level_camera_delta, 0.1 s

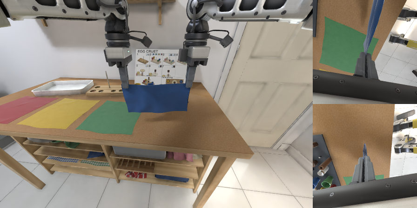R 118 135 363, 0 100 0, 2 0 -100, 2. L -111 136 358, 0 100 -1, 2 -1 -100, 2. Base. Head -7 31. Camera 325, 0 52 85, 100 0 0

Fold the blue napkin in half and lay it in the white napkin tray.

R500500500500500500503 L500500500500500500503 B505500550
